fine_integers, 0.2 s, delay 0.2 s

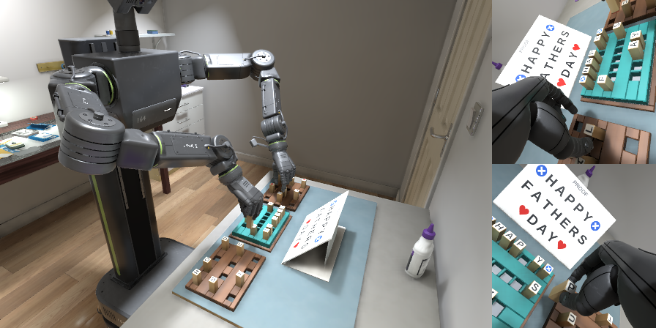R 518 -93 115, 0 0 -100, 100 2 0, 4, tips 13 27 104, 13 49 105, 6 38 53, -9 36 47, -18 36 43. L 514 141 86, 0 1 -100, -75 66 1, 23, tips 12 -15 104, 13 -64 105, 6 -36 62, -8 -34 55, -18 -33 49. Base. Camera 791 -657 588, -41 79 -45, 89 46 1
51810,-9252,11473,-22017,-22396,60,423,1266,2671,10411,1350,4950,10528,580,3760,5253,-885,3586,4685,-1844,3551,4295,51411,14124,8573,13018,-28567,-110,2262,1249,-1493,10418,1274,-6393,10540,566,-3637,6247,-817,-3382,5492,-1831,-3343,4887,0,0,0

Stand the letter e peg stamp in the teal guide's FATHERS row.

53378,-6417,11357,-22111,-22296,76,0,1440,3770,10050,1485,3926,10195,579,3761,5242,-904,3606,4649,-1816,3553,4307,49729,19371,8556,8435,-30266,-53,2287,1259,-1493,10419,1247,-6326,10535,567,-3639,6260,-818,-3377,5439,-1754,-3274,5003,-17,-1,1
